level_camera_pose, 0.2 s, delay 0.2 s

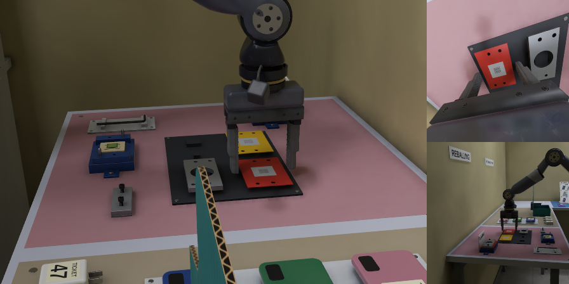R 69 339 758, 1 100 0, -99 1 -13, 77. Camera 368, -1 37 93, 100 2 0
R517585440501600500401501487077

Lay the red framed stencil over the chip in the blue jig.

R517587440501600500401501487077
